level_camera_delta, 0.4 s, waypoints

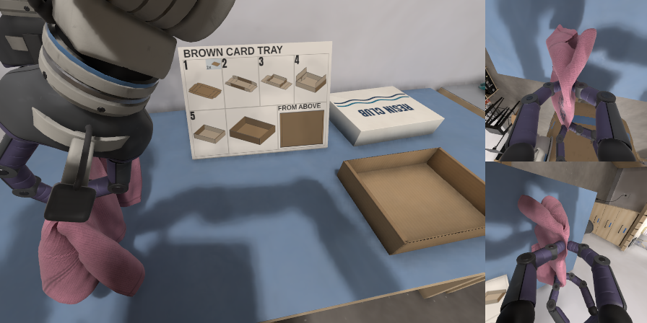R -189 179 130, -63 78 -4, -74 -62 -26, 0, tips 0 -9 143, 0 7 145. L -231 194 240, -7 98 -20, 93 14 34, 0, tips 0 10 144, 0 -7 143. Base. Head 0 45. Camera 1244, 0 71 70, 100 0 0

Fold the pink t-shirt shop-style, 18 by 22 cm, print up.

R502500499500500500500t500526484i500462472 L502499499500500499500t500474484i500535475 B480456407 E501500
